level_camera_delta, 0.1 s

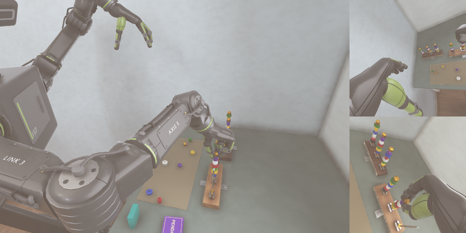R 115 406 508, -1 100 0, 93 1 37, 5, tips 15 36 124, 24 55 126, 6 58 125, -10 40 61, -21 40 54. L -153 105 759, 0 100 0, -97 0 -24, 96, tips 15 12 123, 21 -106 124, 4 -106 125, -13 -107 122, -28 -104 102. Base. Camera 544, -2 47 88, 100 4 0

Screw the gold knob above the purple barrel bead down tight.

R500499500500526499495t502515495i498492497m499491496r500500498l500500499 L500500500500500500500 B500500500
